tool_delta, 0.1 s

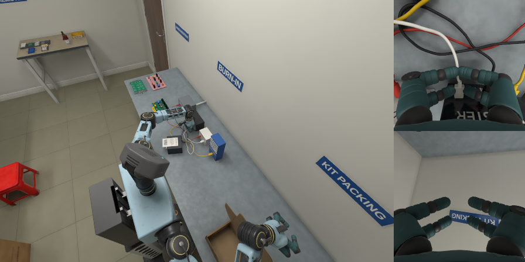R 362 752 113, 81 57 11, -23 14 96, 25, tips 19 -20 109, 19 20 109, -19 20 109, -19 -20 109. L -37 1119 917, 3 100 2, -50 0 86, 0, tips 19 4 108, 19 -7 108, -19 -13 108, -19 14 108. Base. Camera 1146, 2 78 63, 100 -2 0

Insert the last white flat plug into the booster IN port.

R500501502500500500501t500500499i500500500m500500500r500500500 L494498500500500500500t500492494i500512490m500513491r500487491 B500500500
